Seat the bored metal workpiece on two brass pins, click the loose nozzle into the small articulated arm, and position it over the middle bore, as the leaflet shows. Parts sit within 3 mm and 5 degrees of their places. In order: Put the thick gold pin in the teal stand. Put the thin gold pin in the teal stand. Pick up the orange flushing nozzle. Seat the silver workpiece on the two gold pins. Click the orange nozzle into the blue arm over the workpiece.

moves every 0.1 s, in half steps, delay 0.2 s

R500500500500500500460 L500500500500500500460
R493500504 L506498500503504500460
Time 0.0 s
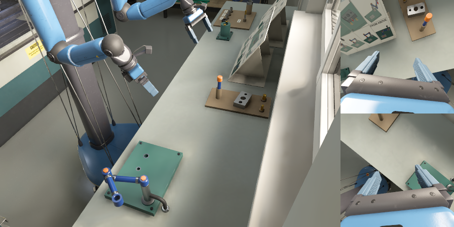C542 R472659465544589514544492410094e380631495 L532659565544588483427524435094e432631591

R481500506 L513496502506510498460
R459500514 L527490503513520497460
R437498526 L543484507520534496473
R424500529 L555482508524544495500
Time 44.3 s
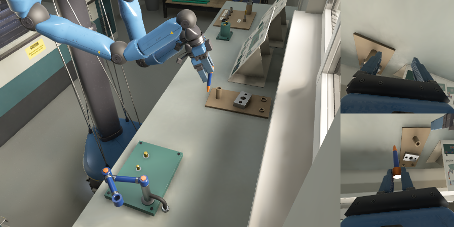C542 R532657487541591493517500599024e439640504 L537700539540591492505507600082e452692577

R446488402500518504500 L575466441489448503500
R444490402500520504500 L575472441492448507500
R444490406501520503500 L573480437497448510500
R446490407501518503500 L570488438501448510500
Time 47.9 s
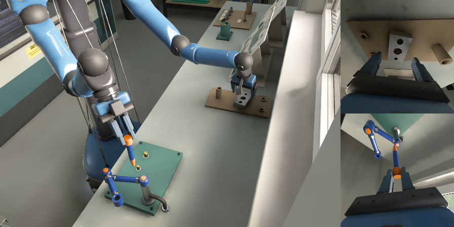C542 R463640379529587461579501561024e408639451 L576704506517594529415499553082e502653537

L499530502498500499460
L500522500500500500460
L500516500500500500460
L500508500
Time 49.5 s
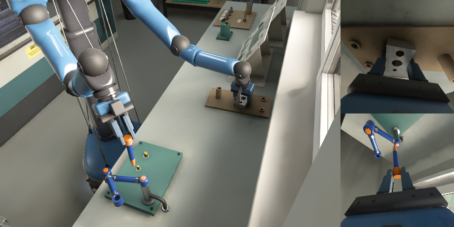C542 R463640379529587461579501561024e408639451 L576715506518594528415500553055e502654537

L475432479497532496500
L453430465498544495500
L435438451498552495500
L427448442498556495500
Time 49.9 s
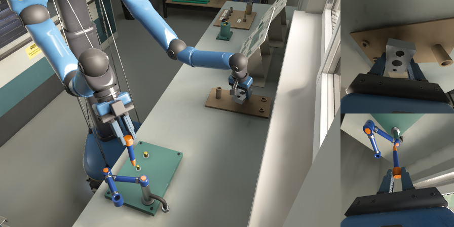C542 R464640379529588461579501561024e408639451 L573703503524594523425503567055e498659538

L426458439498556495500
L425466437500556496500
L423470436500556496500
L421472437500556496500
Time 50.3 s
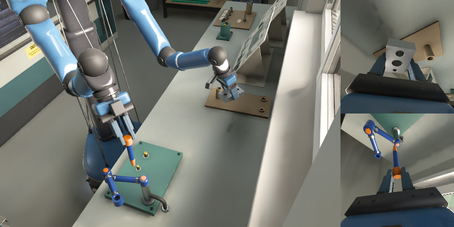C542 R463640379529587461579501561024e408639451 L557692490535593509460506592055e486668538

L421472437500558496500
L421476437500558496500
L421478437500556496500
L421480437500556496500
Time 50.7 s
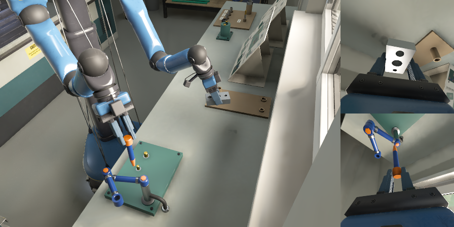C542 R463640379529587461579501561024e408639451 L539687475539592492504507600055e477672536

L421480437500556496500
L418484437502556496500
L416484436504556497500
L418484437503556499500
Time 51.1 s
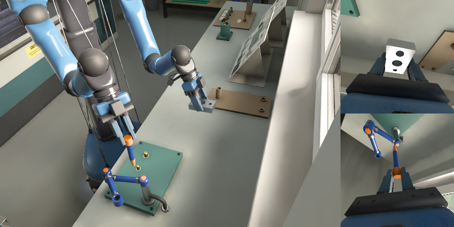C542 R463640379529587461579501561024e408639451 L522683461535591476546505588055e470674534

L415488438503558499500
L415490438504558497500
L415490438504556497500
L414492440503556499500
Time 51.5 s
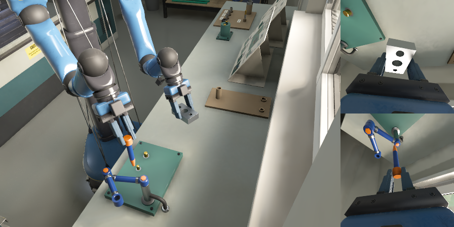C542 R463640379529587461579501561024e408639451 L503681446523591466580502560055e465672529

L412496439503556499500
L412500439504556500500
L412506439505556498500
L412514439505556498500
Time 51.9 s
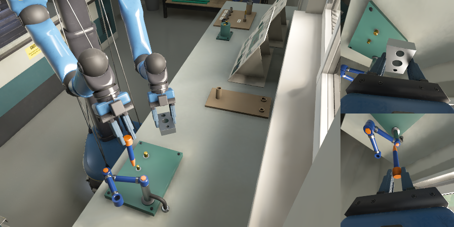C542 R463640379529587461579501561024e408639451 L484680432508592462598500520055e461667522

L417524444504554500500
L433538457504546500500
L454548471504538500500
L477542488502524501500
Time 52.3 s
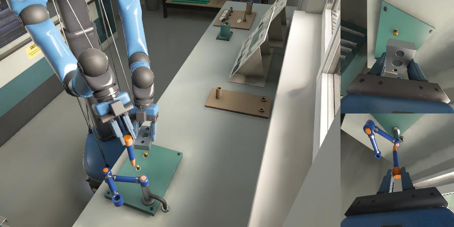C542 R463640379529587461579501561024e408639451 L465685419493594466597499477055e456659513

L493530496500510500500
L499526502
L501520503500500500500
L501516503
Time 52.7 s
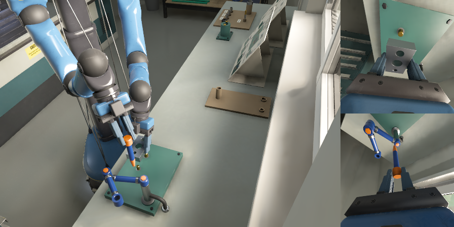C542 R463640379529587461579501561024e408639451 L460694416488594469593500462055e454657511

L502512501
L502508501
hold
L499498502
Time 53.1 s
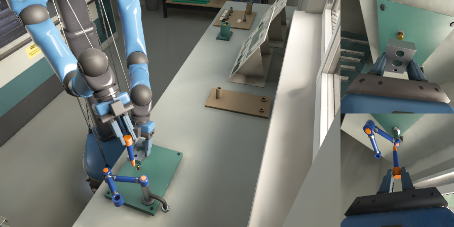C542 R463640379529587461579501561024e408639451 L460698416488594469593500462055e454657511

hold
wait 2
L499508502499500502500
L498520504
L498526504
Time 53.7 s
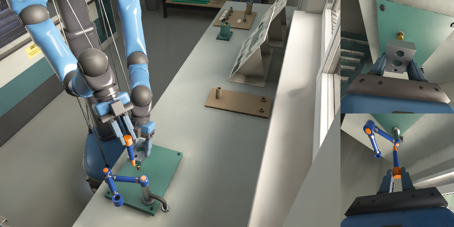C542 R463640379529587461579501561024e408639451 L460699416488594469593500462055e454658511

L499524502
L500520500
L499514502
L499512502
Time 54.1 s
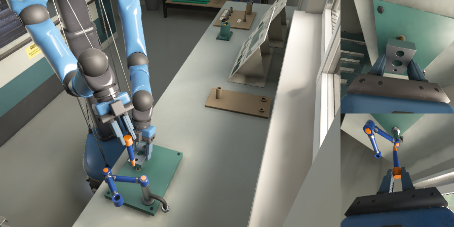C542 R463640379529587461579501561024e408639451 L460705416487594469593500462055e454659513

L500512500
L500514500
L499514502
L501514503
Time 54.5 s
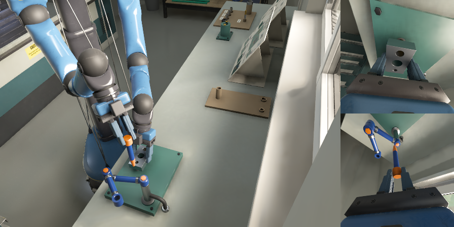C542 R463640379529587461579501561024e408639451 L460709416487594469593500462055e454659513

L499512502
L500508500
hold
L499500502
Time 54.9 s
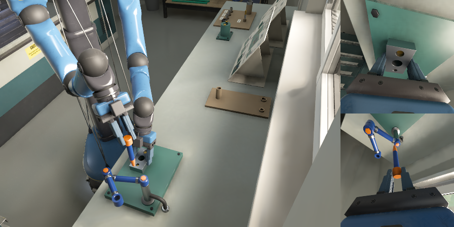C542 R463640379529587461579501561024e408639451 L460712416487594469593500463055e454660513

hold
hold
L500502500500500500526
hold
hold
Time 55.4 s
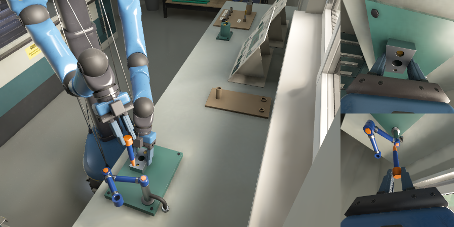C542 R463640379529587461579501561024e408639451 L460712416487594469593500463055e454660513

R500500500
hold
hold
hold
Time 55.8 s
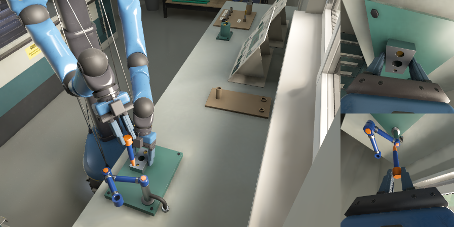C542 R463640379529587461579501561024e408639451 L460713416487594469593501463074e454660513

hold
R497496496 L499492502
R493492487502502501500 L499480502
R486482472504506502500 L506462506498498499500
R477470451505508503500 L517444514496496498500
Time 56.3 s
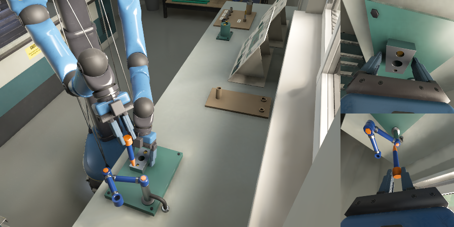C542 R463640378529587461579501561024e408639450 L460712416487594469593500463081e454660513

R470472434504510502500 L535440532496492495500
R464480419500512500500 L556452553497486494500
R467502423497510496500 L571470566498484492500
R475530441494508494500 L577486571498482492500
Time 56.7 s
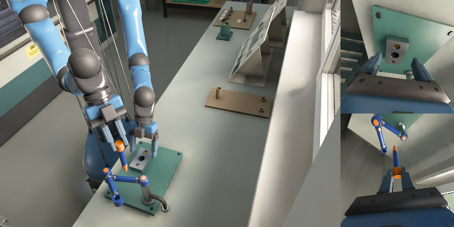C542 R459635368525589463583500556024e407628444 L464701420490594466594498466081e455663516

R484544462 L579498572499480493500
R492536485496502498500 L581504573501480494500
R498520499 L580510575501478494500
R501508503 L580514575504478493500
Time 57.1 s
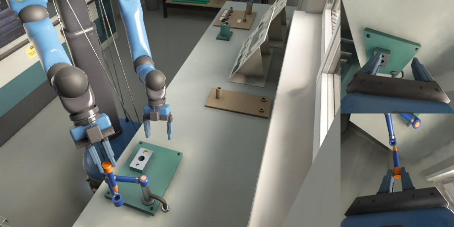C542 R453640354525588459586499551024e402624440 L481697435500593464597491479081e459672527

R501502503 L575512572506478494500
L568510564505480496500
L554510552503484495500
L536506535502490496500
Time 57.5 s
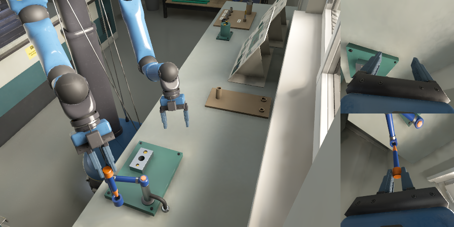C542 R453643354525587458586499551024e402627441 L498699452510594466599487495081e462678537

L519502519503494499500
hold
hold
L500498500
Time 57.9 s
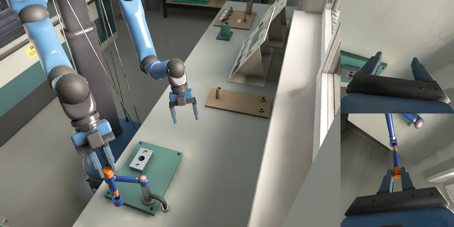C542 R453643354525587458586499551024e402627441 L506701460515594469599485504081e464680542

hold
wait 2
R500498500
hold
hold
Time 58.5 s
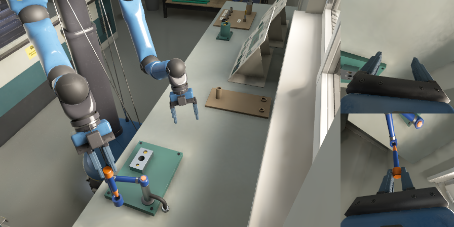C542 R453643354525587458586499551024e402627441 L507700460515594470599485504081e464680542

R497502501499500502500
R496508503
R498518504
R499526502
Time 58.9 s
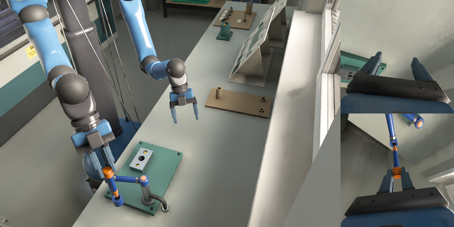C542 R453644354525587458586500551024e402627441 L507700460515594470599485504081e464680542

R499534502
R500542500
R500550500
R499556502
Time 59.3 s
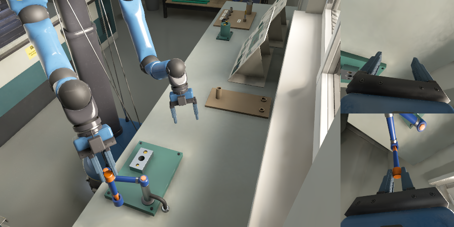C542 R452649354525587458586500551024e401631442 L507700460515594470599485504081e464680542

R500554500
R499556502
R497564501
R498572499
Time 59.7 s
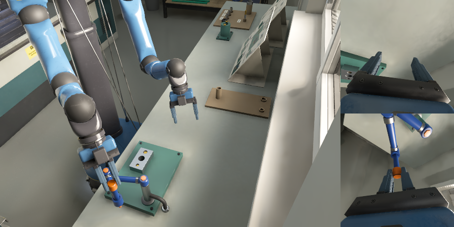C542 R453660354525587457586500551024e400636444 L506700460515594469599485504081e464680542

R501566498
R501554498
R500540500
R499530502
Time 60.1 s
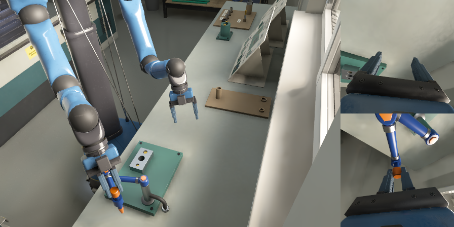C542 R452669354525586457586500551024e399641445 L506700460515594469599485504081e464680542

hold
hold
hold
R500508500
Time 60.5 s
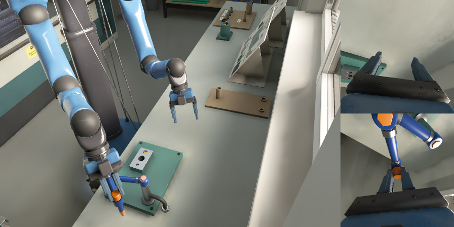C542 R452672354525587457586500551024e399642446 L506700460515594469599485504081e464680542

R500498500
R500494500
hold
hold
R492500507
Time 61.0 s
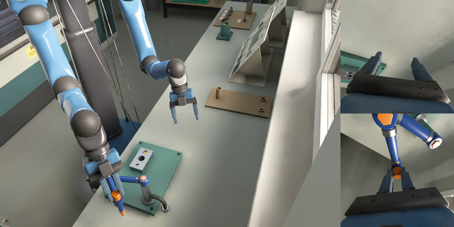C542 R453672354525587458586500551024e399642446 L507701460515594470599485504081e464680542

R485504515500498500500
R477506526500496500500
R470506538502494501500
R468506551504492502500
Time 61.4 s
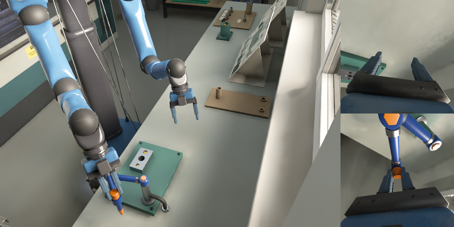C542 R451672356526587457586500552024e398644447 L507700460515594470599485504081e464680542

R471506557502492501500
R479506564502492501500
R487506566504492502500
R496506566504492502500
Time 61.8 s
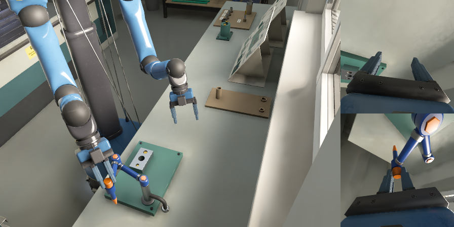C542 R444672367528587458583500556024e393656453 L506700460515594470599485504081e464680542

R503506565502492501500 L500500500
R512506566502492501500
R520506563503490499500
R528506561502490501500
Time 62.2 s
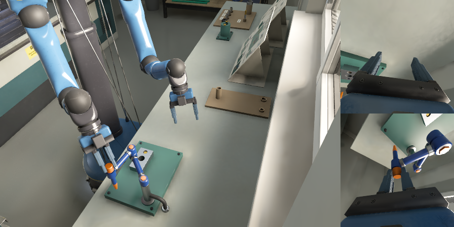C542 R444672381529587460580501560024e391665460 L506701460515594470599485504081e464680542

R537506558502492501500
R541506554503492499500
R542506552503490499500
R536506556502490501500
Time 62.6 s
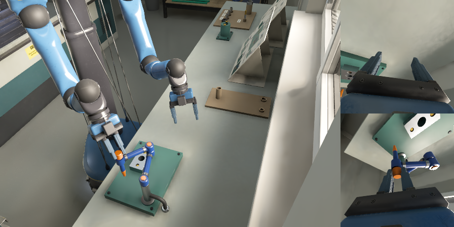C542 R450672393531587461577501564024e393669467 L506701460515594470599485504081e464680542

R527506560502492501500
R519506558503492499500
R515506552502492501500
R515506544502494501500
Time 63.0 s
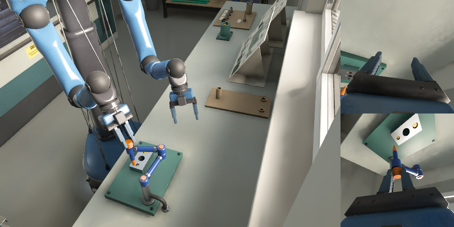C542 R456672405533587463573501568024e396671472 L506701460515594470599485504081e464680542

R514506537503494499500
R513506530
R512506525502496501500
R508506518
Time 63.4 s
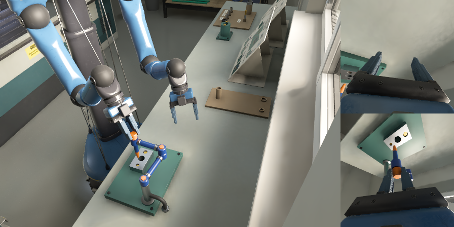C542 R459672414535587464570501571024e396674477 L507701460515594470599485504081e464680542

R507506513
R503504506504498502500
R499500502
R498500499502498501500
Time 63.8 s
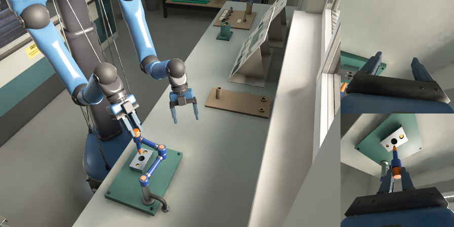C542 R461672417535587465570501572024e397674478 L507701460515594470599485504081e464680542

hold
hold
R499500502500500500530
hold
hold
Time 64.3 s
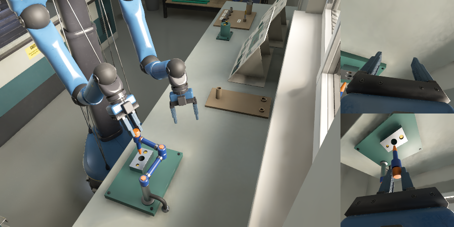C542 R461672417535587466569500573024e397674478 L507701460515594470599485504081e464680542

hold
hold
hold
hold
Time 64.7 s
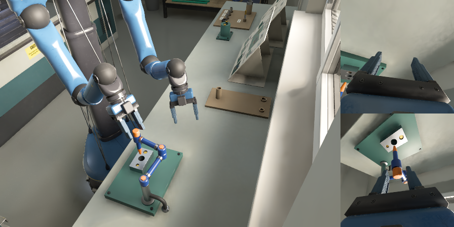C542 R461672417535587466569500572053e397674478 L507701460515594470599485504081e464680542

hold
R499494502498500499500
R496482503497500496500
R488468509493500492500
R477454522487500486500
R466454534484500484500
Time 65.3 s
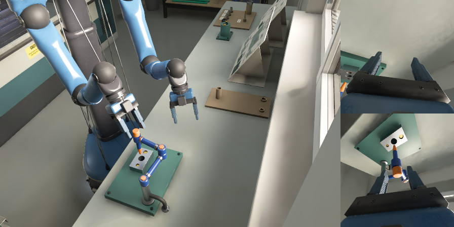C542 R460671417536586465569500572054e397674478 L507701460515594470599485504081e464680542

R457462542484502484500
R461476538487502486500
R475488525491500491500
R486496513
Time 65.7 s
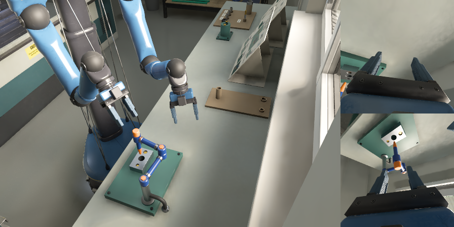C542 R453661424546577456569500572054e391679483 L507701460515594470599485504081e464680542

R494500506498500499500
hold
hold
hold
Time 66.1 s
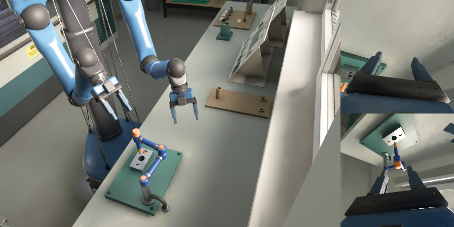C542 R449660427549573452569500572054e387682487 L507701460515594470599485504081e464680542

hold
hold
hold
hold
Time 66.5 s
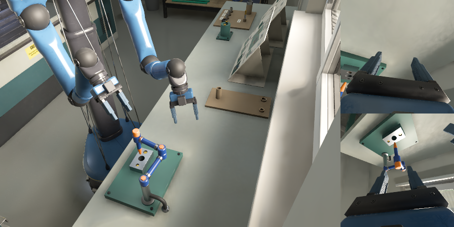C542 R449660428549573452569500572054e387682487 L507701460515594470599485504081e464680542

hold
hold
hold
hold
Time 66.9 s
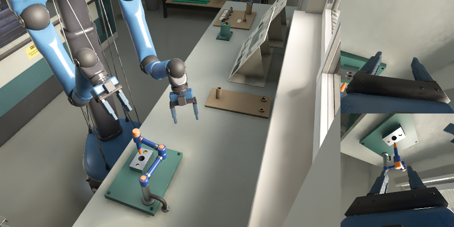C542 R449660428549573452569500572054e387682487 L507701460515594470599485504081e464680542

done
